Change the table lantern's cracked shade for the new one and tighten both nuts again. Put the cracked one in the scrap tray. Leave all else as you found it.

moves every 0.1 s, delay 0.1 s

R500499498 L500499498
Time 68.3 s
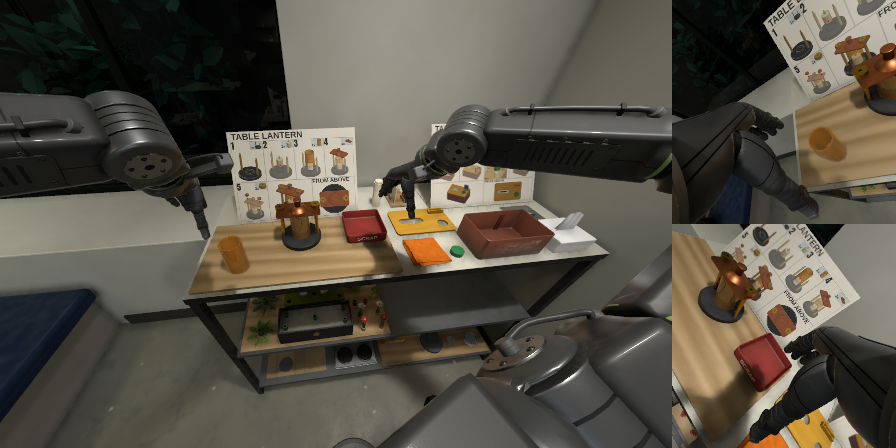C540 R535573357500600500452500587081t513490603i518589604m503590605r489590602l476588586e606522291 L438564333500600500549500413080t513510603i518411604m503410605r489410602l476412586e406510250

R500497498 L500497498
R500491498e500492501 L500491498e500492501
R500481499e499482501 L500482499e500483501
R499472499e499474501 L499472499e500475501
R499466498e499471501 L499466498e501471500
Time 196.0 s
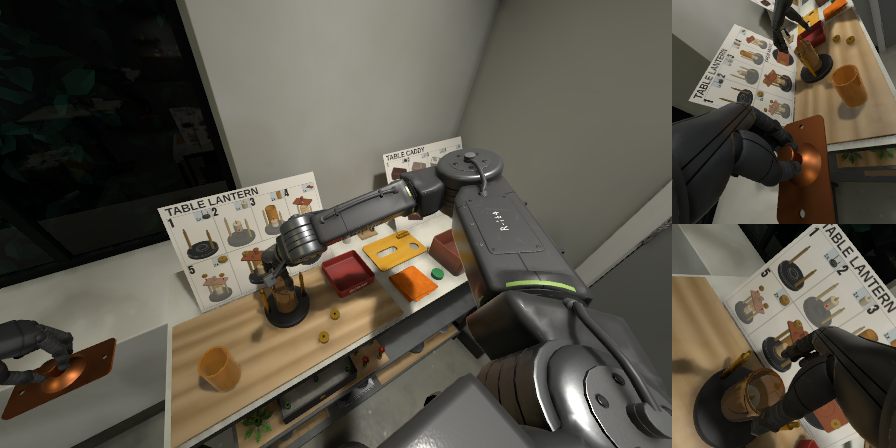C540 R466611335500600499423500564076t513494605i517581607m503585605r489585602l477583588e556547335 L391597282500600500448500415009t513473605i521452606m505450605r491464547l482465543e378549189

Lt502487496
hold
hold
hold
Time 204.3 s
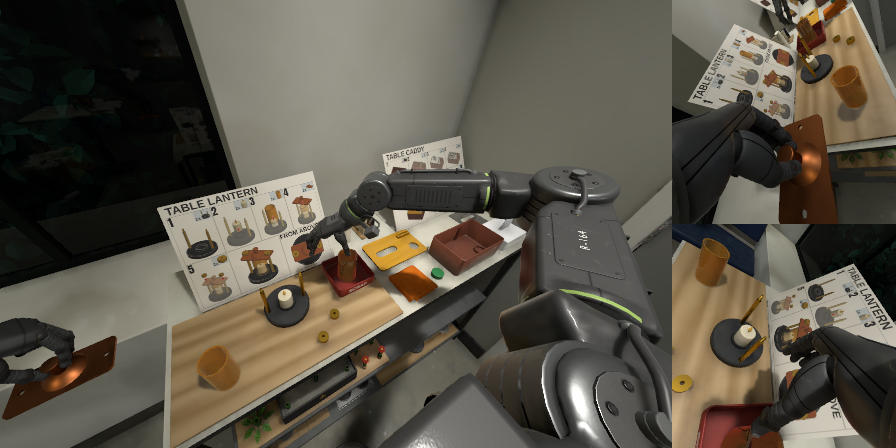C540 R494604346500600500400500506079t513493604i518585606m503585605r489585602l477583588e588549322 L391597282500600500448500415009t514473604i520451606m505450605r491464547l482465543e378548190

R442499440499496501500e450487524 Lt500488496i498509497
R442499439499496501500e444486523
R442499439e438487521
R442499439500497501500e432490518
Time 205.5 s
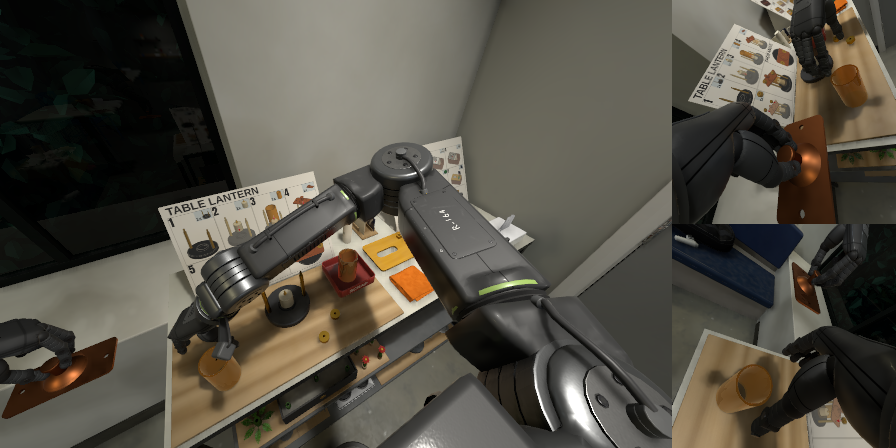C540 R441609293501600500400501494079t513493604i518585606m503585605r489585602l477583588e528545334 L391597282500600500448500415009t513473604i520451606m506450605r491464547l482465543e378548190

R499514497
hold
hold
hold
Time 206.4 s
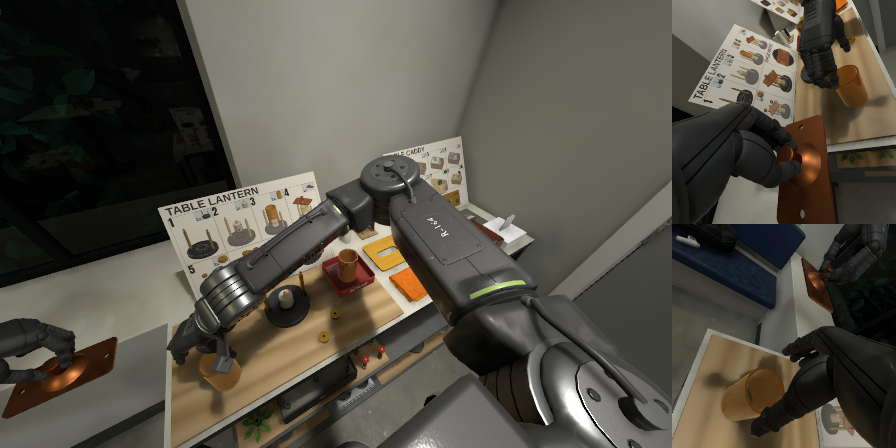C540 R440614292500600500400500494079t513493604i518585606m503585605r489585602l477583588e524550333 L391597282500600500448500415009t513473604i520451606m506450605r491464547l482465543e378548190

hold
hold
hold
R502510499501500501500t500503500i500498500m500497500r500497500l500499500
R502520499
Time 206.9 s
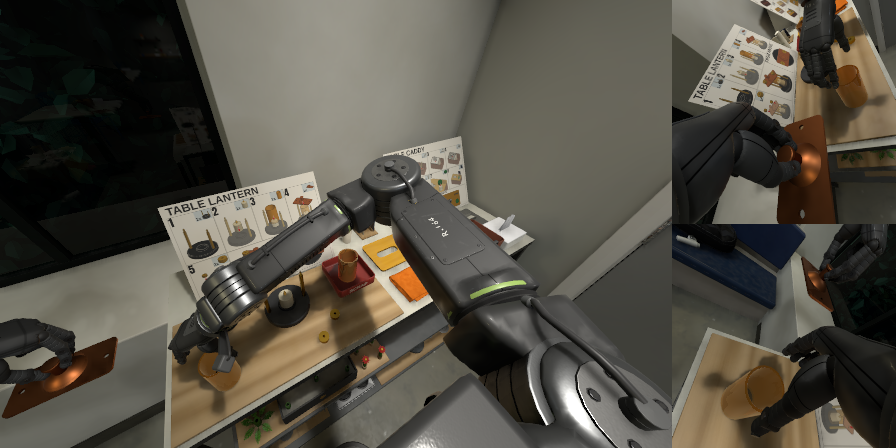C540 R440615292500600500400500494078t513494604i518585606m503585605r489585602l477583588e525550333 L391597282500600500448500415009t513473604i520451606m506450605r491464547l482465543e378548190

R502526499i500498500
R502523499t500505501 Lt502488497m500505498
R502518499t500501500
R502513499
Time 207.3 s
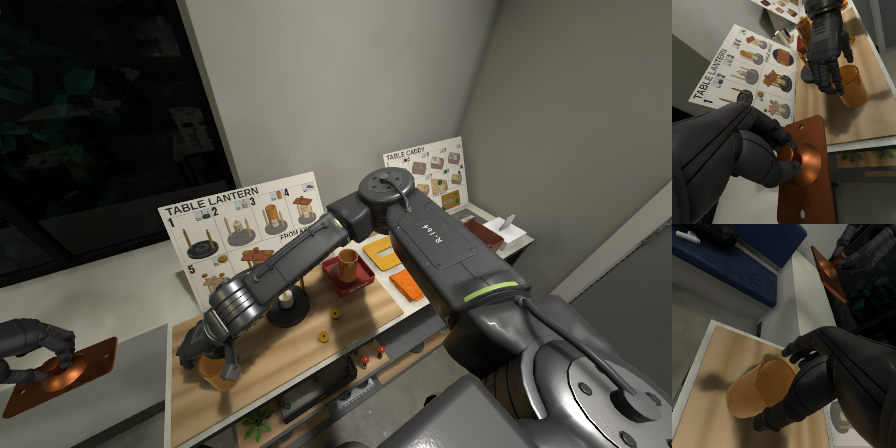C540 R440622292499600500400499494071t513498605i518582606m503582605r489582602l477580590e524555333 L391597282500600500448500415010t513473604i520451606m506450605r491464547l482465543e378548190

hold
R501504500t500499500
R501501500
hold
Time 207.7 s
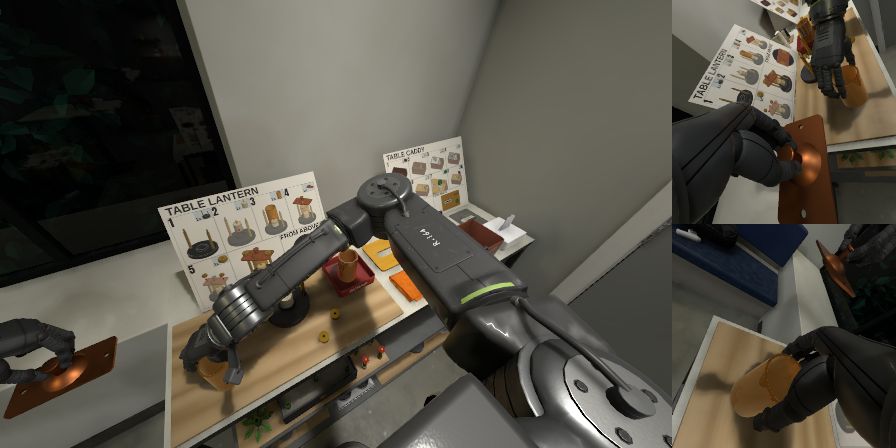C540 R440625292499600500400499494072t513497605i518582606m503582605r489582602l477580590e524558333 L391597282500600500448500415010t514473605i520451606m506450605r491464547l482465543e378548190

hold
Rt500502500m500498500r500498500l500496502
Rt500507500i500494500m500492500r500492500l500494502
Rt500511500i500490500m500488500r500489500
Rt500510500i500491500m500489500r500490500l500495500
Rt500503500i500492500m500495500r500495500
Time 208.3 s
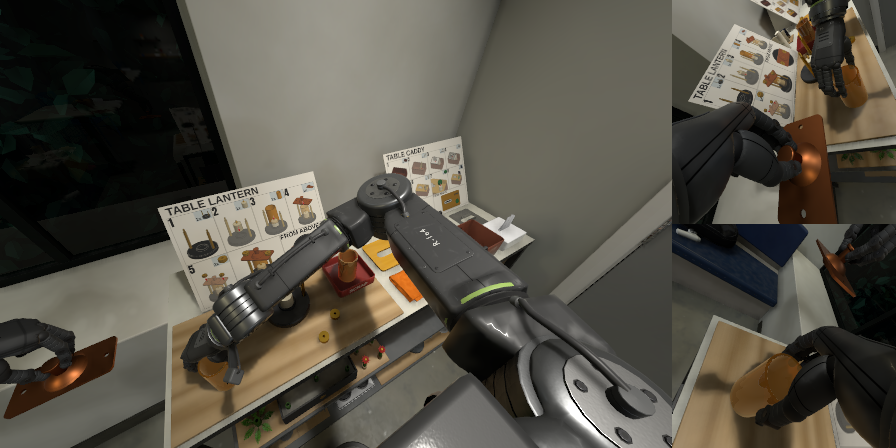C540 R440625292499600500400499494059t513504605i518576606m503574605r489575602l477574592e524558333 L391597282500600500448500415010t514473605i520451606m506450605r491464547l482465543e378548190

Rt500498500i500498500m500500499r500497500
Rt500501500i500503500m500499500r500498500l499498500
Rt500507500i500501500m500498500
Rt500512500i500497500m500496500l500499500
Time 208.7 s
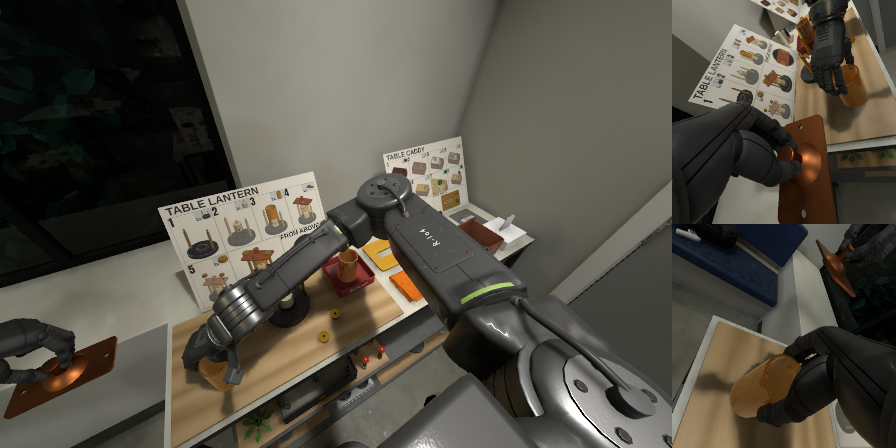C540 R440625292499600500400499494054t513505605i518572606m503572605r489569602l477570591e524558333 L391597282500600500448500415010t514473605i520451606m506450605r491464547l482465543e378548190

Rt500511499i500495499m500495499
R502498499m500494499r500499500
R501491499500502500500t500510499i500495500m500493499r500498500l500499500
R501482499500504500500t500512499i500494500m500492499r500497500l500498500e499486501
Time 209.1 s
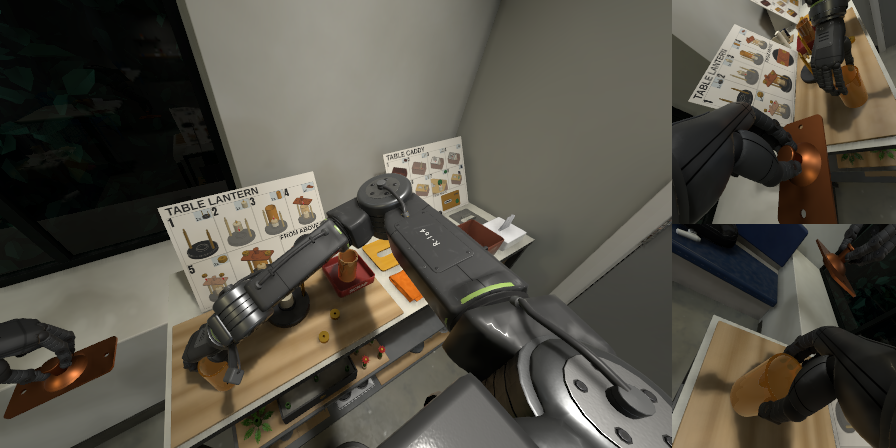C540 R440625292499600500400499494051t513508605i518572605m503572605r489568602l477569592e524558333 L391597282500600500448500415010t514473605i520451606m506450605r491464547l482465543e378548190

R501467500500508500500l500498500
R502453499500511500500
R502438499500515500500
R504429501500518500500e504457497
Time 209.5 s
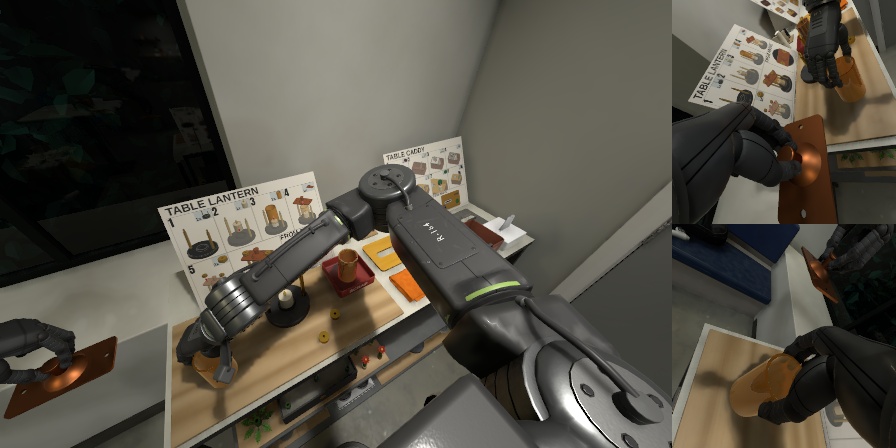C540 R440617292500600500400500501051t513508605i518571605m503571605r489566602l477567591e524553333 L391597282500600500448500415010t514473605i520451606m506450605r491464547l482465543e378548190

R510431512500521500500e514456498
R519440526500522500500e526462499
R529459543500522500500e541476503
R537478557500521500500e552490505
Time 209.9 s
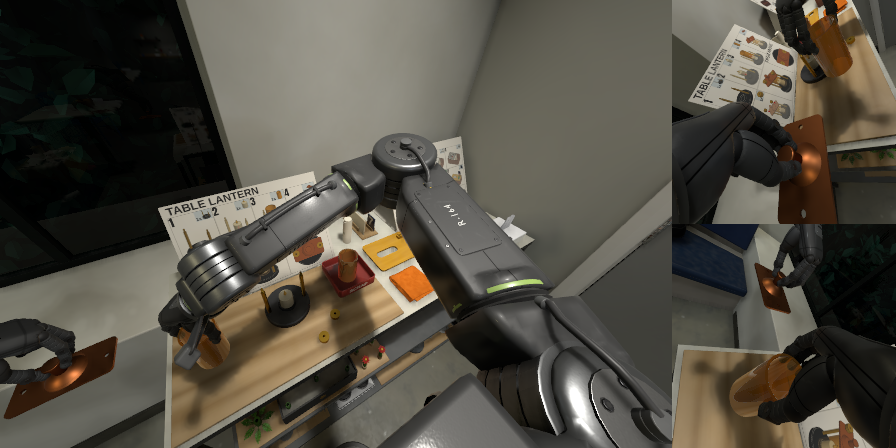C540 R443595296499600500403499523051t513508605i518571605m503571605r489566602l477567591e528539333 L391597282500600500448500415010t514473605i520451606m506450605r491464547l482465543e378548190

R542491564500521500500e558500505
R544498567500520500500e557505502
R543499565501520500500e553506499
R540501561501519500500e547507497
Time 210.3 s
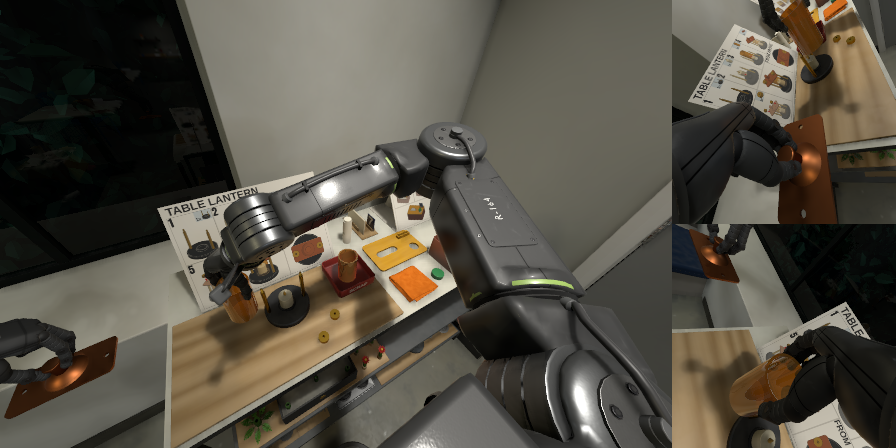C540 R454589315499600500411499545051t513508605i518571605m503571605r489566602l477567591e546537334 L391597282500600500448500415010t514473605i520451606m506450605r491464547l482465543e378548190

R532506549501516499500
R524511536500513499500
R514510520
R507506510500505500500
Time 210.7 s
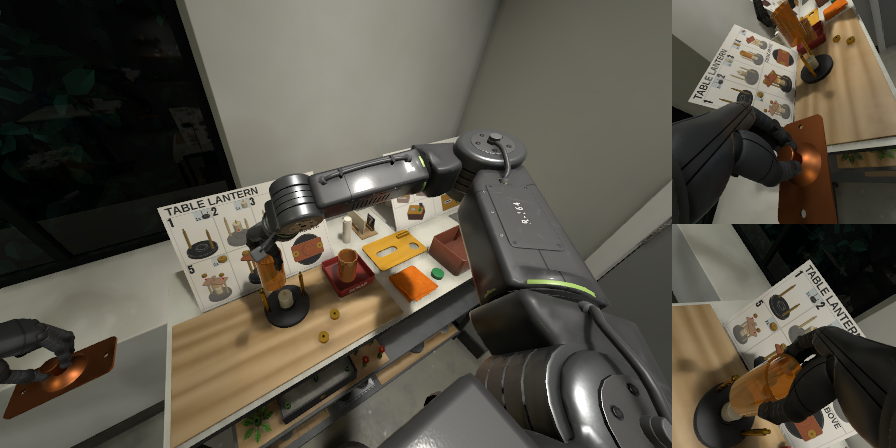C540 R465591332499600501420499561051t513508605i518571605m503571605r489566602l477567591e558540333 L391597282500600500448500415010t514473605i520451606m506450605r491464547l482465543e378548190

hold
R502500500501501500500
hold
hold
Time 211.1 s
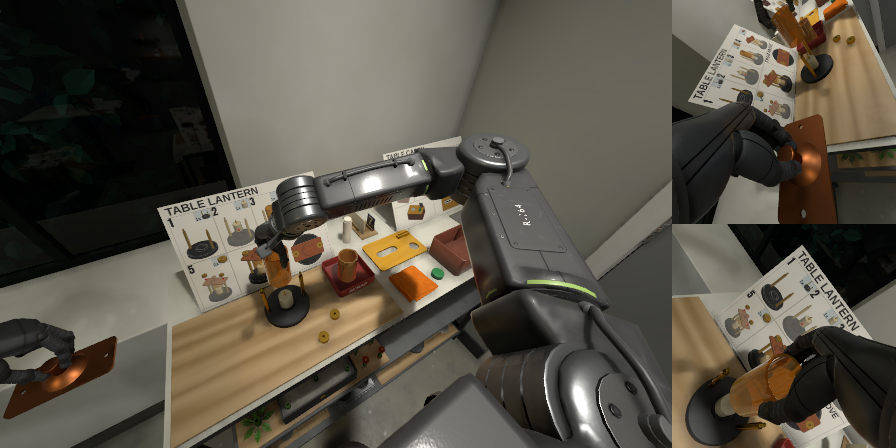C540 R466592334499600501423499564051t513508605i518571605m503571605r489566602l477567591e560541333 L391597282500600500448500415010t514473605i520451606m506450605r491464547l482465543e378548190

hold
R501515500
R502531501
R502547500
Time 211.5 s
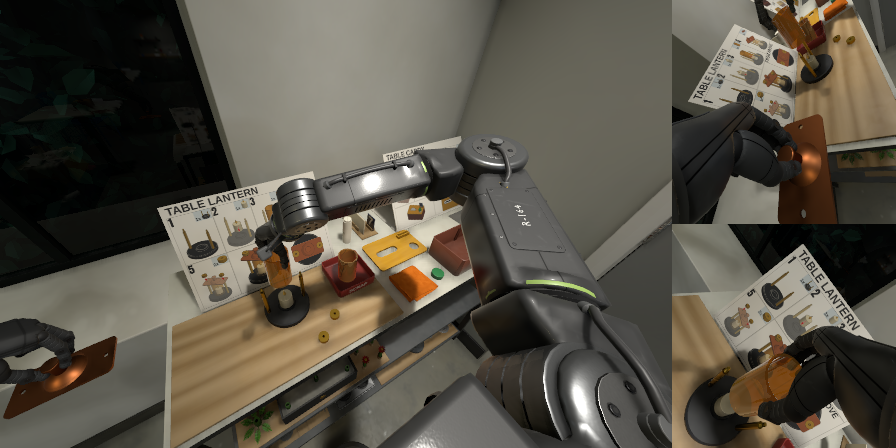C540 R466595335500600501423499564051t513508605i518571605m503571605r489566602l477567591e560541333 L391597282500600500448500415010t514473605i520451606m506450605r491464547l482465543e378548190

R502553500e494526504
R501552499e494525504
R502547499 Le500499501
R502535498
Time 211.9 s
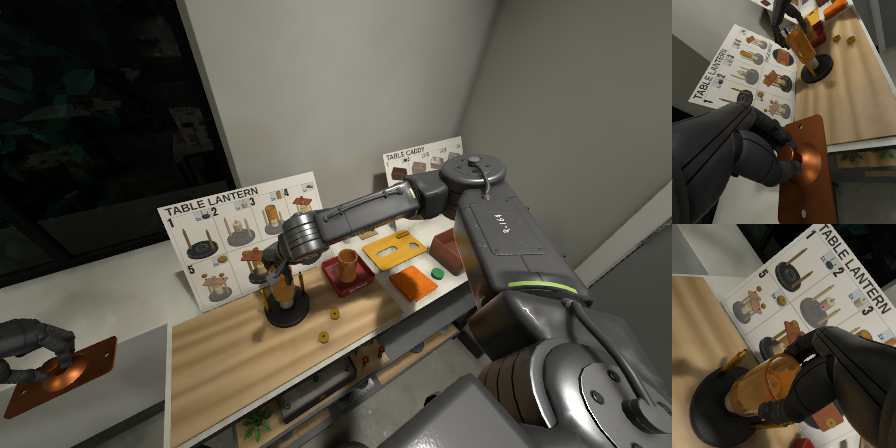C540 R466612335500600501423499564051t513508605i518571605m503571605r489566602l477567591e558550334 L391597282500600500448500415010t514473605i520451606m506450605r491464547l482465543e378549189

R502525499
R501515499e495506501
R501511500t499512499i499494500m501493499e495504500
R501507499
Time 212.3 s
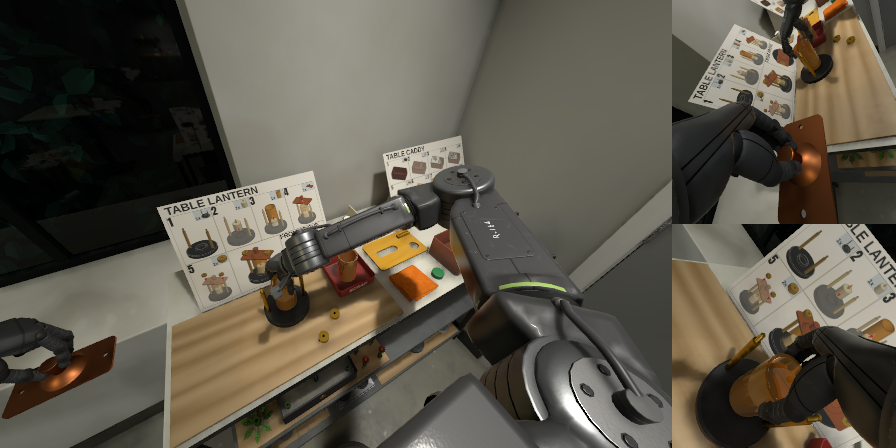C540 R467619335500600501423499564051t513508605i518571605m503571605r489566602l477567591e557555335 L391596282500600500448500415010t514473605i520451606m506450605r491464547l482465543e378548190

hold
hold
hold
R502500500500499500500t500506500i500497500m500496500 L509499504
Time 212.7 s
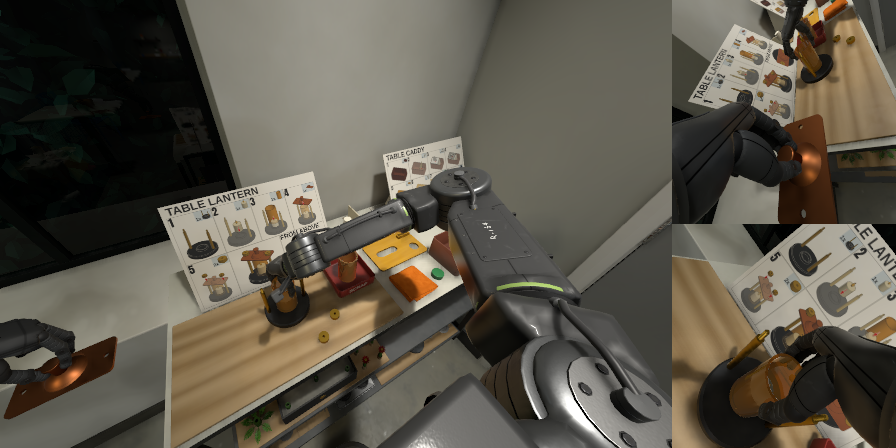C540 R467621335500600501423499564051t513508605i518571606m503571605r489566602l477567591e556556335 L391597282500600500448500415010t514473605i520451606m506450605r491464547l482465543e378548190

R502500500500498500500t501500500i500499500m500499500 L517499510
R502499500t500499500i500501500m500501500r500501500l500501500 L529500519
R502497500t500499500i500502500m500502500r500502500l500502500 L538500526
R501486500500501500500t499498500i500503500m500503500r500503500l500503500 L547501531501501500500
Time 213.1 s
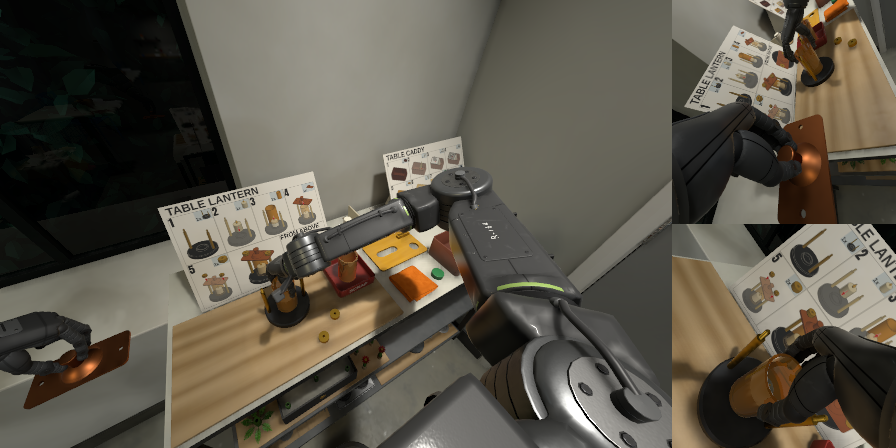C540 R467621335500600501422499563054t513506605i518572606m503572605r489566602l477568592e557556335 L397597286500600500448500415010t514473605i520451606m506450605r491464547l482465543e377547193

R502471500500502500500t499497500i500503500m500503500r500504500l500504500 L553501535
R506454500t500492500i500508500m500508500r500513500l501508499 L557501537
R515444503500499500500t500490500i500510500m500511500r500517500l500512497e523471494 L559500538
R534452508499490500500e545474486 L559501538
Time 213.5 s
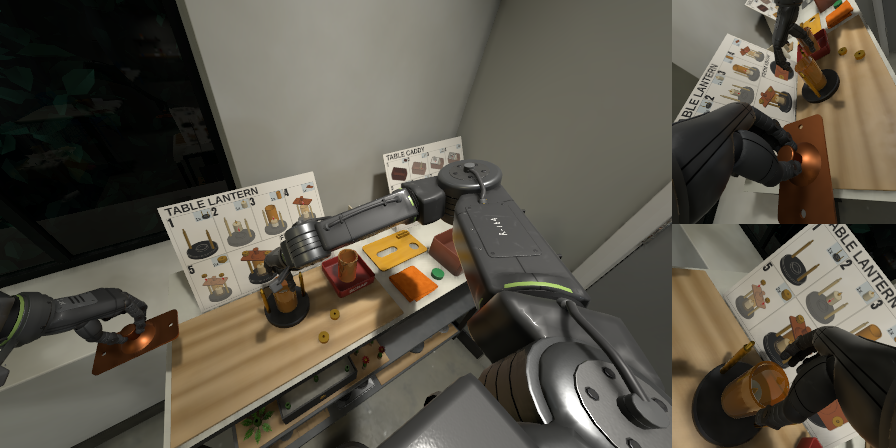C540 R468612335500600501423499564066t513500605i518579606m503579606r489576603l477575591e558552335 L413598298500600500447500415010t514473605i520451606m506450605r491464547l482465543e377542207

R554466514499481500500 L559501538501501500500e515480564
R568479517499475500500l500503499 L559501538e520481564
R574485520500473500500l500503499 L560501538e524484563
R576488520500473500500 L559501538e528488562
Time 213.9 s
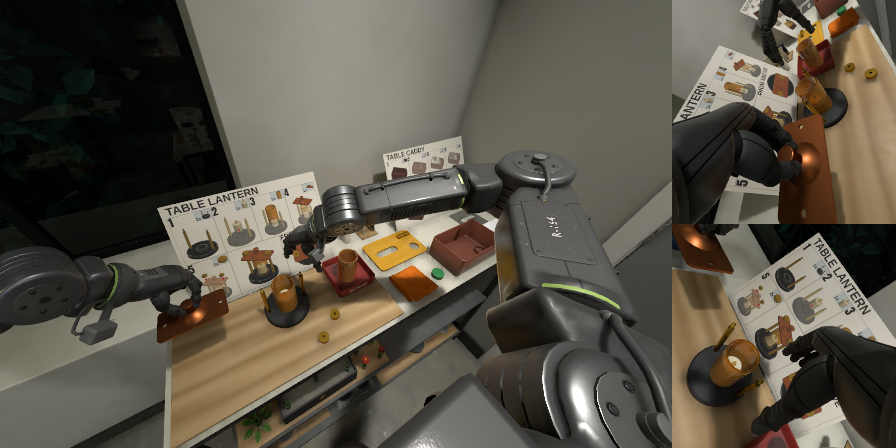C540 R484600339500600501412500548078t513494605i518584606m503585606r489585603l477584588e576546328 L431599310500600500447500415010t514473605i520451606m506450605r491464547l482465543e380535227

R574490520500473500500 L558501538502501499500e532492560
R569490518499475501500 L557501538e536494558
R561491516499478501500 L557502538e539497555
R549493512499482500500 L553504536
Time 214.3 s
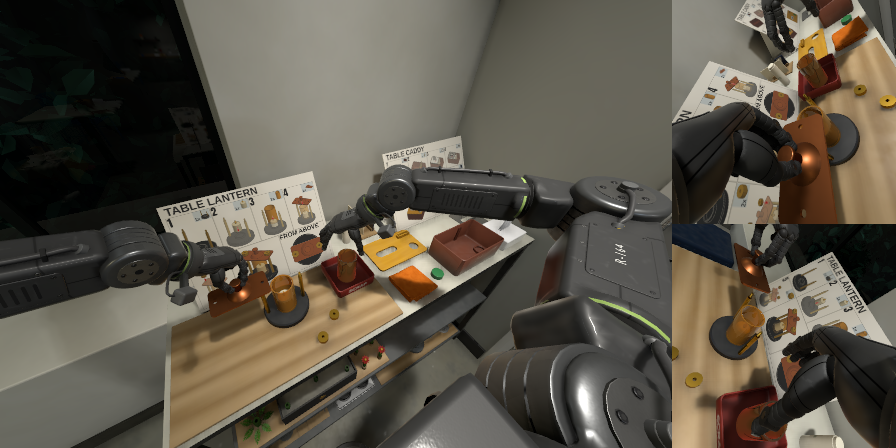C540 R507597346500600500402500520078t513494605i518584606m503585606r489585603l477584588e597550314 L450599323500600501446501416010t514473605i520451606m506450605r491464547l482465543e390531247

R536495509500487500500 L548507532
R521497505 L536512524502500500500
L523515515
L511512507
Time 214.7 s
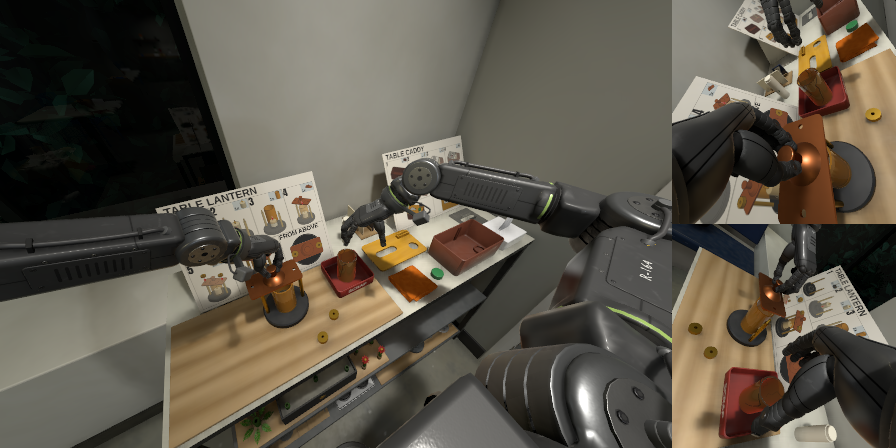C540 R518596349499600500400499506078t513494605i518584606m503585606r489585603l477584588e602552308 L464602333500600501446501416010t514473605i520451606m506450605r491464547l482465543e401532261

R500499498500499499500 L504506502
hold
hold
Lt501487496i498507498
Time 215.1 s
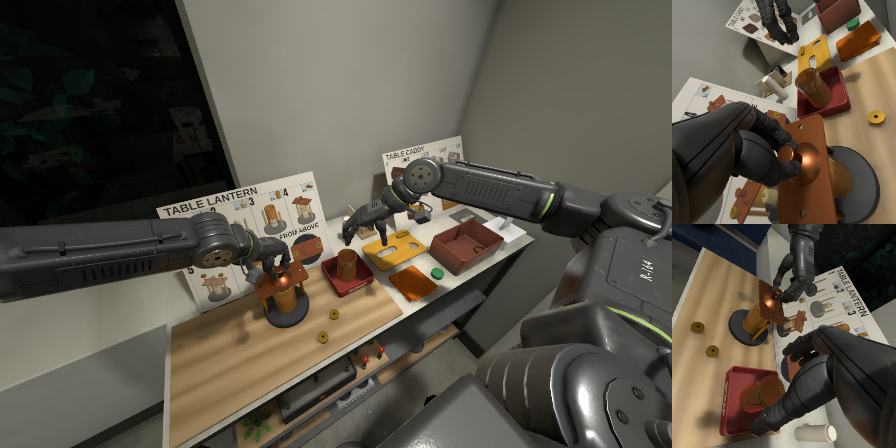C540 R518596349499600500400499505078t513494605i518584606m503585606r489585603l477584588e603552308 L467605334500600502446502416010t514473605i520451606m506450605r491464547l482465543e404534265

hold
hold
hold
R498499497 L498499498
L498499497
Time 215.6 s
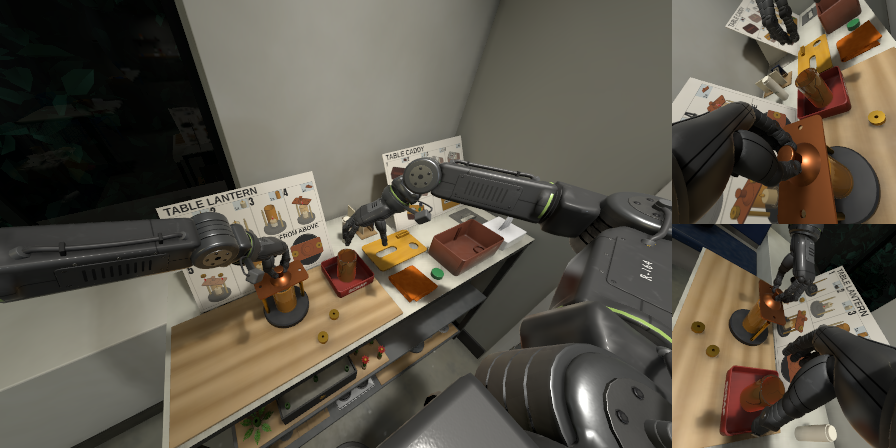C540 R518596349500600500400500505078t513494605i518584606m503585606r489585603l477584588e603552308 L467605335500600502446502416010t514473605i520451606m506450605r491464547l482465543e404534264

R498499497 L498499497
hold
hold
hold
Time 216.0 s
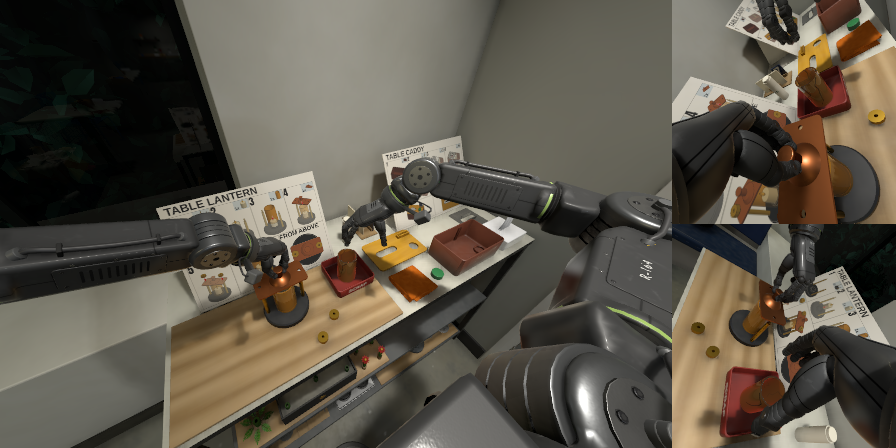C540 R518596349500600500400500505078t513494605i518584606m503585606r489585603l477584588e603552308 L466605334500600502446502416010t514473605i520451606m506450605r491464547l482465543e404534264

hold
L499499499500501499500
L499500499
L499502499
L499504499
L499505499
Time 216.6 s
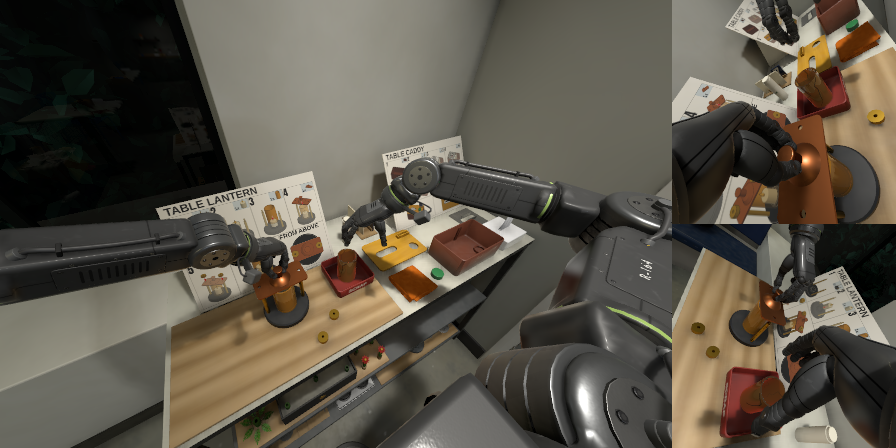C540 R518596349500600500400500505078t513494605i518584606m503585606r489585603l477584588e603552308 L466605334501600502445502417010t514473605i520451606m506450605r491464547l482465543e403535264

L500505499
L500506498
L500506498
L500506498e501503502
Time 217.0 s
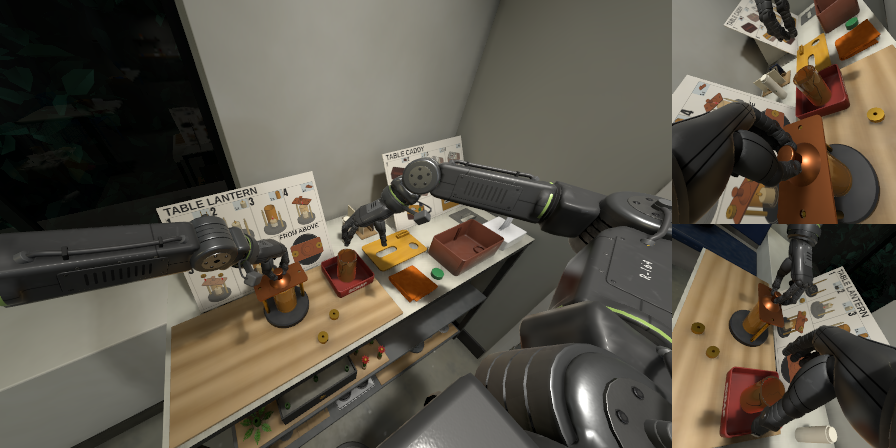C540 R518596349500600500400500505078t513494605i518584606m503585606r489585603l477584588e603552308 L466607335501600502445502417010t514473605i520451606m506450605r491464547l482465543e403536265

L500505498e501503502
L500505498e501503502
L499505498e502501502
hold
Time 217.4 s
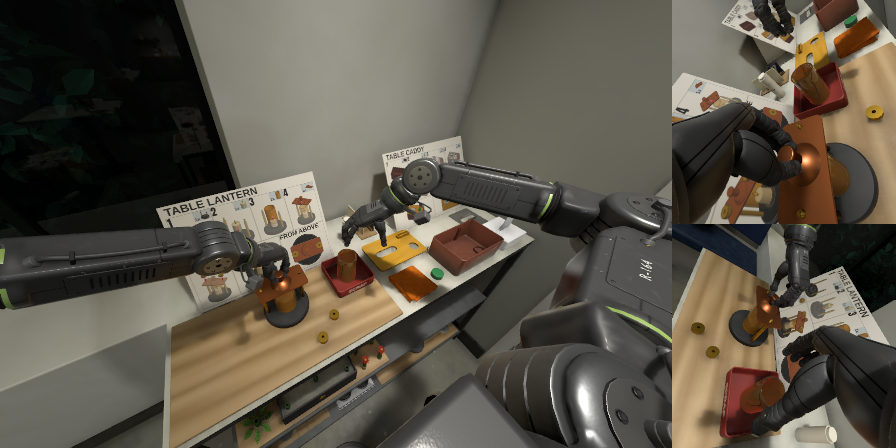C540 R518596349500600500400500505078t513494605i518584606m503585606r489585603l477584588e603552308 L466610334501600502445502417010t514473605i520451606m506450605r491464547l482465543e403537265

hold
L500499498
hold
hold
hold
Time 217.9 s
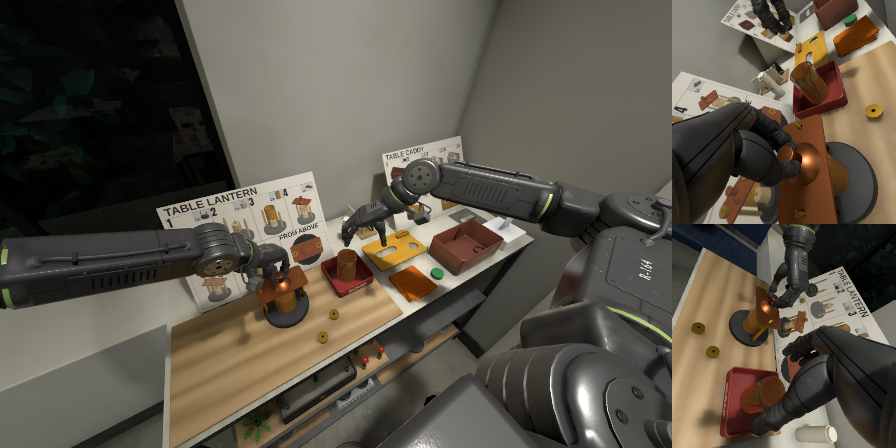C540 R518596349500600500400500505078t513494605i518584606m503585606r489585603l477584588e603552308 L466610334501600502445502417010t514473605i520451606m506450605r491464547l482465543e404537265

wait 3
Ri499501500m500497500r500499500
Rt500498499i498502499m500483496r500487500l500496502
Rt500497499i496503499m501462482r501462489l502475504
Rt500496499i496503499m502458464r502453468l505454491
Rt500497499m501474465r502466457l506455466
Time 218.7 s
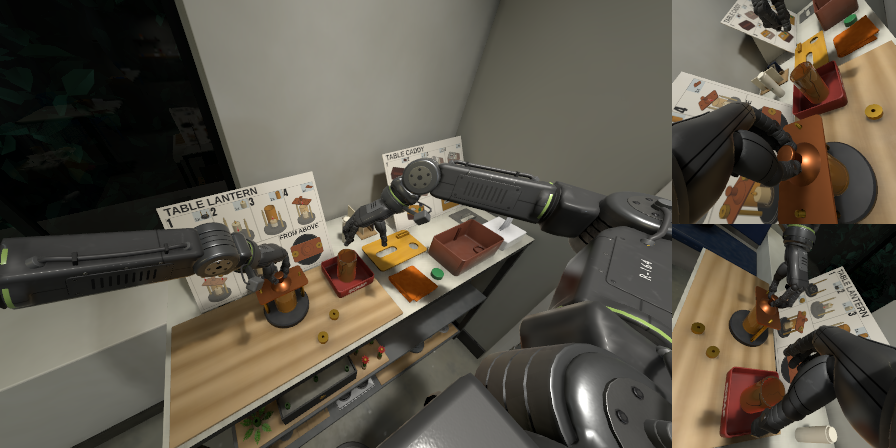C540 R518596349500600500400500505069t513493604i515585605m504564600r490567601l477576591e603552308 L466610334501600502445502417010t514473605i520451606m506450605r491464547l482465543e404537265

Rm501490479l503476462
hold
Rm500499496l500501492
Rm500500497r500501497l501501496
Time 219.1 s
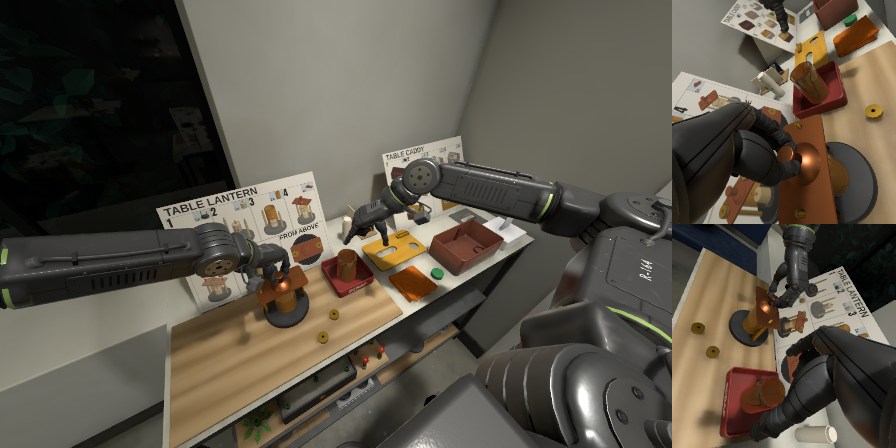C540 R518596349500600500400500505059t513490603i513587605m505537566r492533559l482532555e603552308 L466610334501600502445502417010t514473605i520451606m506450605r491464547l482465543e404537265

Rl500501497
Rr500500498
Rr500500499l500500499
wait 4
Lt500488496i499508497
hold
hold
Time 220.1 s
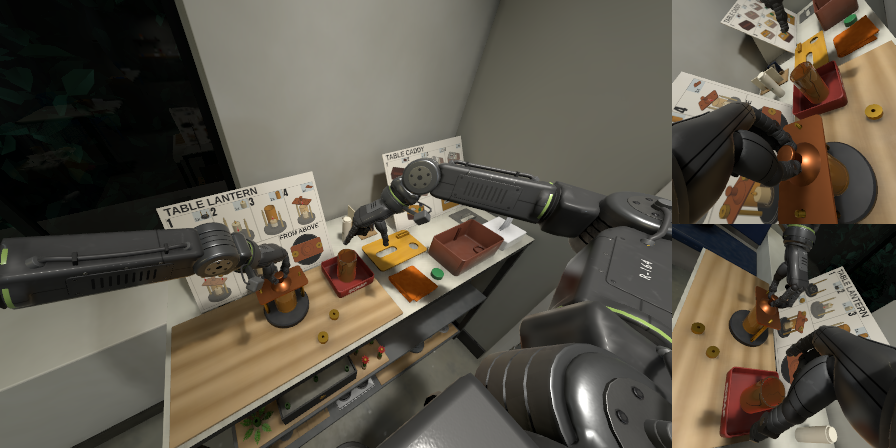C540 R518596349500600500400500505059t512490603i513587605m505537563r492534555l482533550e603552308 L466610334501600502445502417010t514473605i520451606m506450605r491464547l482465543e404537265

L499499499
hold
hold
R498499497500499500500t500502501i500499500
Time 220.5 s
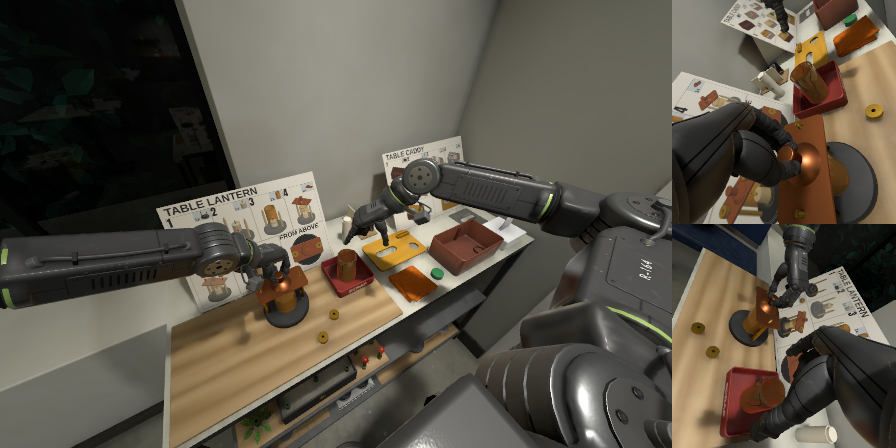C540 R518596349500600500400500505060t512490603i513587604m505537563r492534555l482533550e603552308 L466610335501600502445502417010t513473604i520451606m506450605r491464547l482465543e404537265

R491499488500496500500t500511502i500494501 L500500498500499500500t500494498i499503499m500502499
R482500478500491500500t500516501i500489500 L500499498500498500500t500501500i500499500m500499500
R470505465500485500500i499491499
R463511456500479500500t500509500i500494499 L499497498t500501500i500498500m500498500
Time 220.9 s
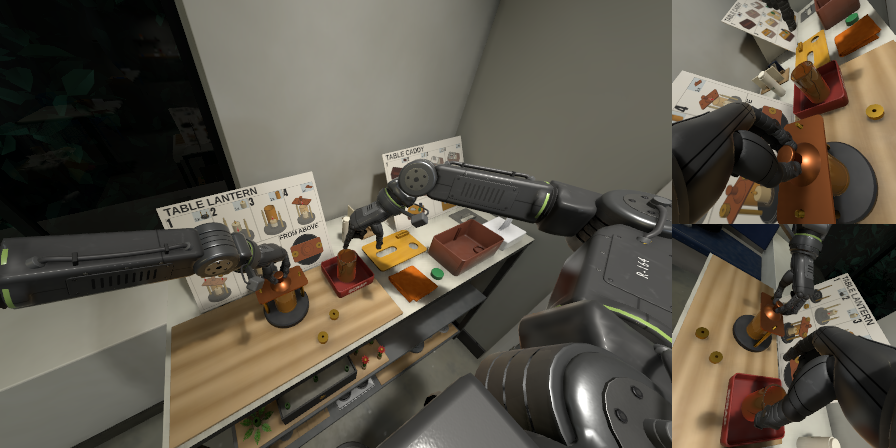C540 R515596345500600500400500500041t513502605i513576606m505537563r492534555l482533550e602552309 L466610335501600502446502416012t513474605i520450606m506449606r491464547l482465543e404537265

R460524454500474500500t500510500i500493500 L499484498500500499500t500502500i500498500m500498500
R463537457500471500500t500506500i500490500 L496470496500502499500t500503500i500497500m500497500
R471551466500469500500t500504500i500494500e468505528 L480465484500501500500t500508500i500490500m500492500r500502502l500500502
R480561475500470501500t500502500i500496500e468511526 L463469470t500514500i500484499m500486499r500502505l500502504
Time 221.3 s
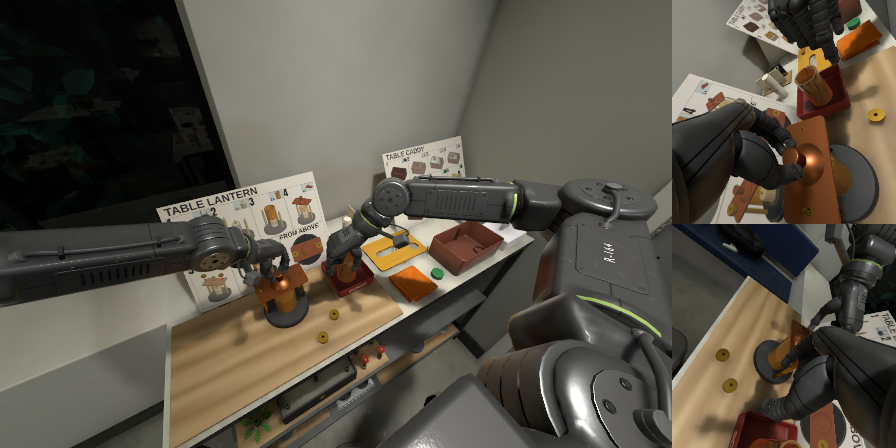C540 R503604331500600500404500471027t513512605i513566606m505537563r492534555l482533550e595551316 L465605334502600502446502416019t513478605i521446606m506445606r491464547l482465543e403535264

R489564484500473501500t500503500i500497500e468515523 L446480457499499500500t500517500i499483499m500484500r500501505l500501503
R494561491500477501500t500500499 L438488451t500515499i499485499m499485499r500500502l501501504
R498550496501483500500t500505499i500492499m500500499r500500499l500500499 L434494448499498500500t500508500m499491500r500500502l501501503e457504433
R500538498501487500500t500501500i500499500m501500500r499500500l501500500 L433496447i500496500e461508428
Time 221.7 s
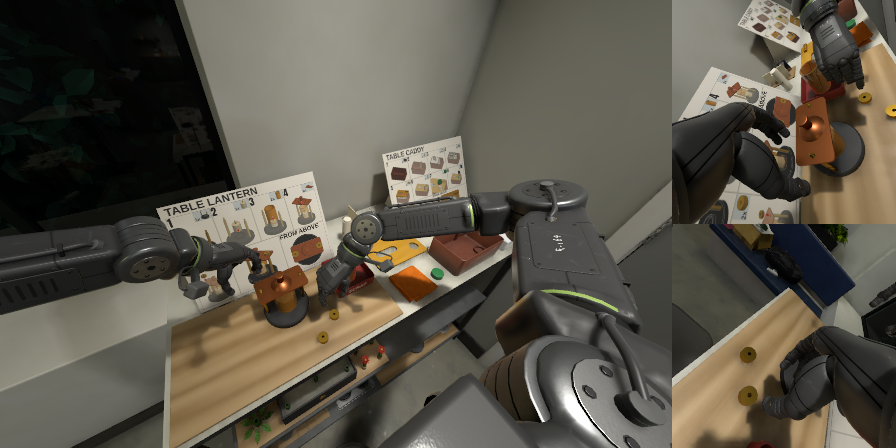C540 R499625327500600500417499444023t513514604i513563606m505537563r492534555l482533550e585555324 L449598322501600502446503416056t513495604i520426605m505427605r491466552l482467548e392531249

R501523498r500500501l500500501 L433497446498498501500r500500502
Ri500503500r500500501l500500501 L434497446498498501500r500500502l500500501
Rm499500500 L433497446498498500500
L434497447498498500500
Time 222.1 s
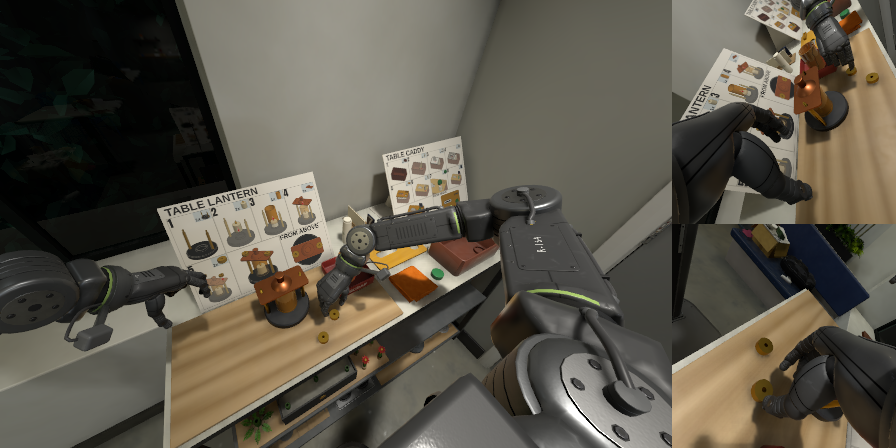C540 R499633327500600500422500437022t512515604i513563605m506537562r492534556l482533551e581559326 L427597305501600502448502414060t513497605i520424605m505424605r491466555l482467550e380535225

R499500500500500500500 L439498451498498500500e494523432
L446498457e499520441
R500499500 L459499467e502514459
L471499476
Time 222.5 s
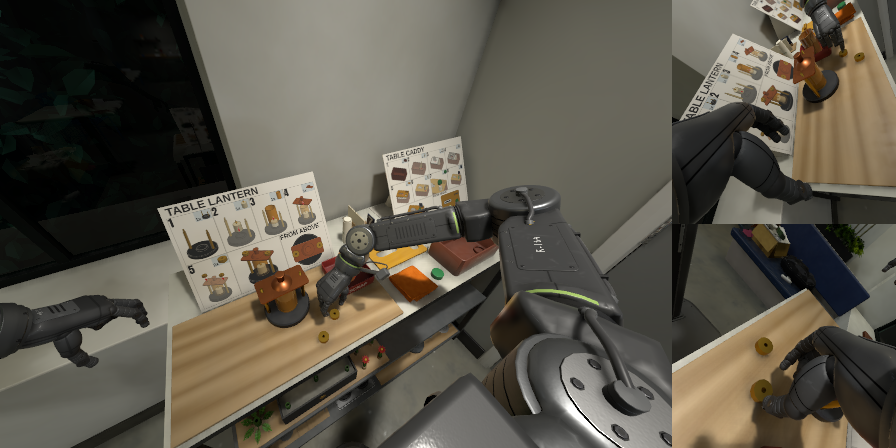C540 R499633327500600500422500437022t512515604i513563605m505537562r492534556l482533551e581559327 L408596290501600501450501413060t513497605i520424605m505424605r491466555l482467550e376543201

L484499486
hold
R501500499 L498500497
hold
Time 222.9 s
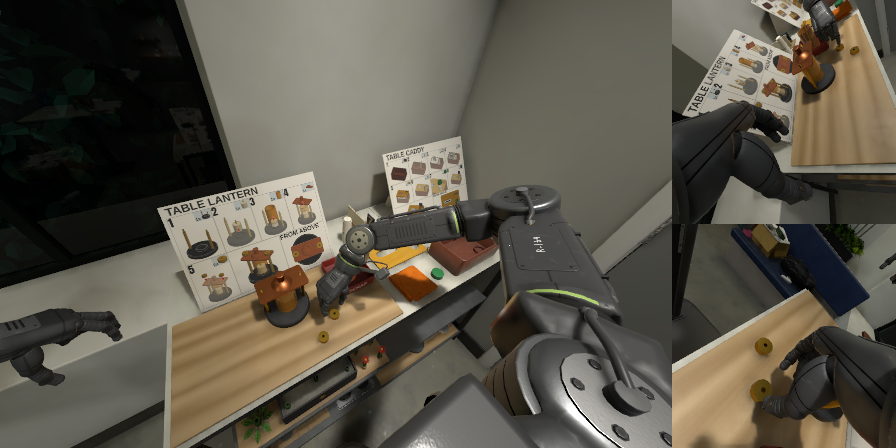C540 R499632327500600500422500437022t512515604i513563605m505537562r492534556l482533551e581559326 L402596286501600500450501413060t513497605i520424605m505424605r491466555l482467550e377546194

hold
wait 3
R501499500 L502499500
hold
hold
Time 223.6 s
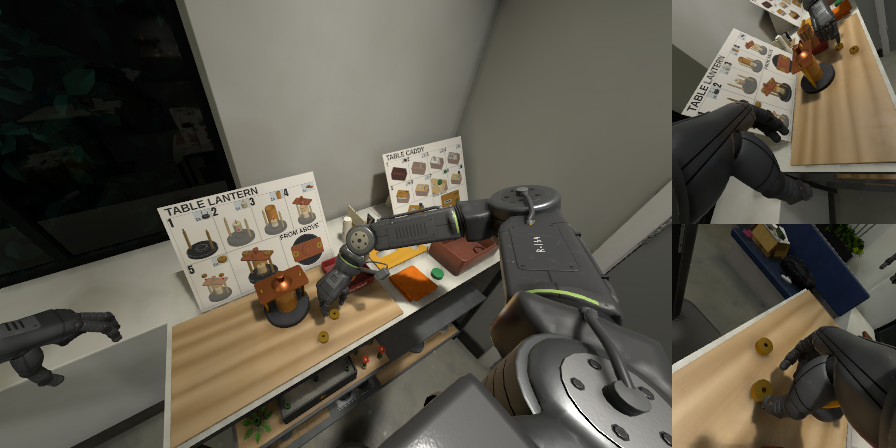C540 R499633327500600500422500437022t512515604i513563605m505537562r492534556l482533551e581559326 L402596286501600500450500413060t513497605i520424605m505424605r491466555l482467550e377546194

R501500500 L501500499
hold
R501500499
hold
R501504499t500503500i500498500l500500499
R502512500t501508499i501493499m500500498r500500498l500500498
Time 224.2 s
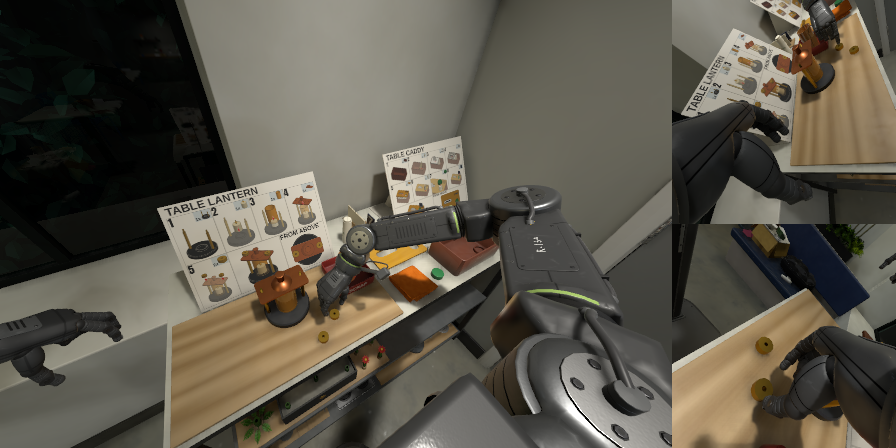C540 R499633327500600500422500437022t512515604i513563605m505537562r492534556l482533551e581559326 L402596286501600500450500413060t513497605i520424605m505424605r491466555l482467550e377546194

R502518500t500503500i500498500m501500500r500500499l500500499
R502519500t500499500i500501500m500500501
R501516500m500500501r500500501l500500501
R501512499
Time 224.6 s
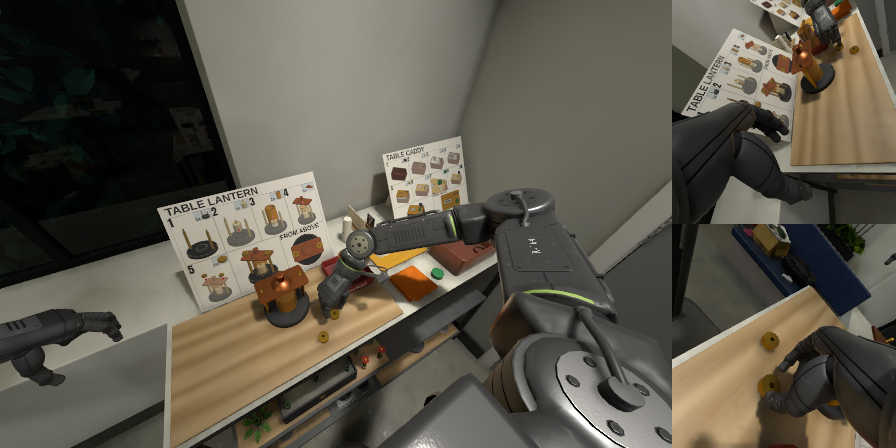C540 R499637327500600500422500437017t513519604i513560605m505536562r492534555l482533549e580561327 L402596286501600500450500413060t513497605i520424605m505424605r491466555l482467550e377546194

R500508499i499501500
hold
hold
hold
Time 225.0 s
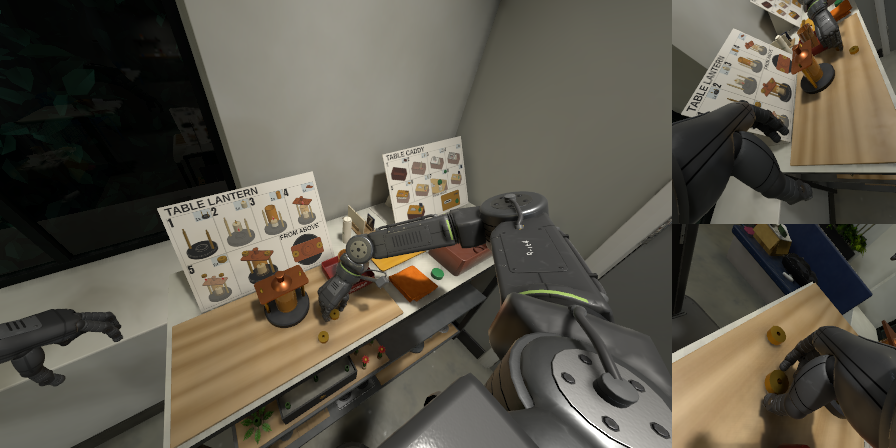C540 R499641327500600500422500437019t513517604i513562605m505536562r492534556l482533550e579563327 L402596286501600500450500413060t513497605i520424605m505424605r491466555l482467550e377546194

hold
Rt500505500i500496500
hold
Ri500496500
Rt500504500i500496500
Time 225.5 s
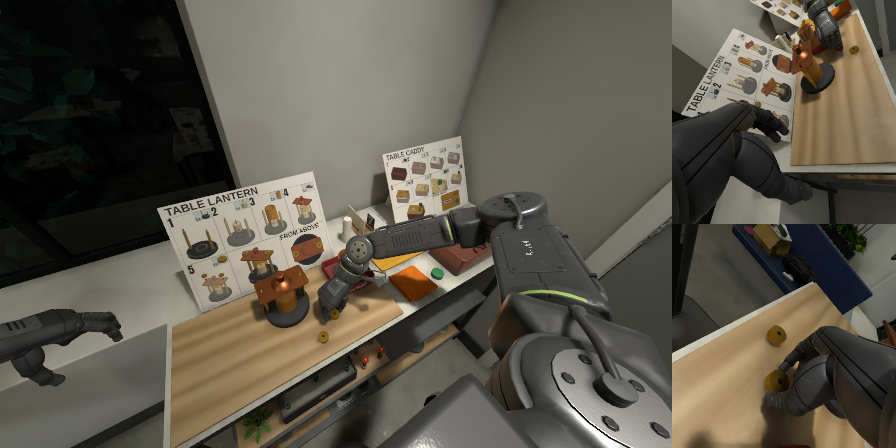C540 R499641327500600500422500437014t513521604i513559605m505536562r492534556l482533550e579563327 L402596286501600500450500413060t513497605i520424605m505424605r491466555l482467550e377546194

Rt500504500i500496500
Rt500499500i500499500
Rt500505499i501495499r500500499l501500499
Rt501511497i502489497m500500497r500500498l501500498
Rt501515496i502486496r500500497
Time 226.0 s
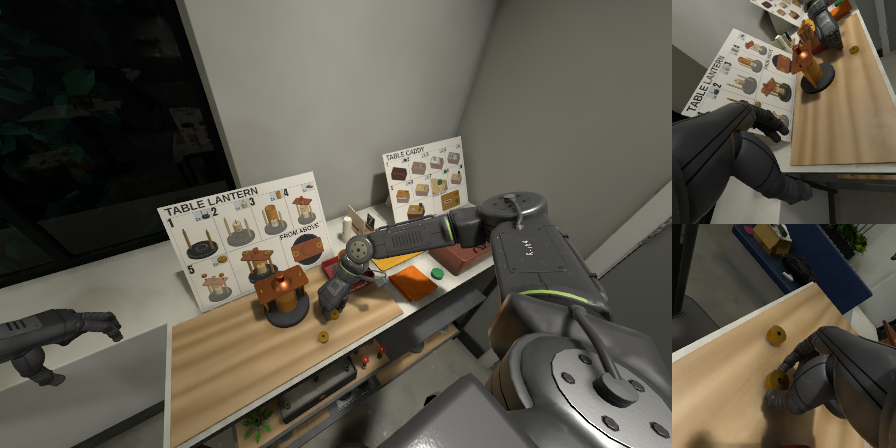C540 R499641327500600500422500437012t513522604i513557605m505536562r492534555l482533550e579563327 L402596286501600500450500413060t513497605i520424605m505424605r491466555l482467550e377546194

Rm500500497l501500498
R501494499500499500500t501515496i501486496m500500497r500500498l501500498
R501484499500497500500r500500498
R501469499500494500500i502486496m500500497r500500498l500500498
